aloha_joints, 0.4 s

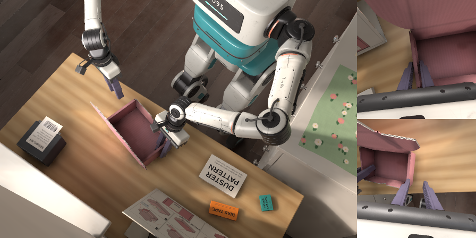R joints 86 36 -89 90 -85 76 -123, 508 -116 116, 2 24 -97, -7 -97 -25, 40. L joints 91 32 -115 103 -119 61 -101, 524 143 26, 38 1 -93, -5 -100 -3, 19. Torso joints 329. Base. Camera 786 477 1338, -28 -27 -92, -73 68 2
[1.592, 0.565, -2.014, 1.794, -2.074, 1.067, -1.763, 0.15, 1.504, 0.635, -1.562, 1.574, -1.492, 1.330, -2.147, 0.31, 0.329, 0.000, 0.000, 0.000]

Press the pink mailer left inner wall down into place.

[1.583, 0.539, -2.024, 1.777, -2.089, 1.082, -1.752, 0.17, 1.505, 0.635, -1.561, 1.574, -1.492, 1.331, -2.147, 0.31, 0.329, 0.000, 0.000, 0.000]
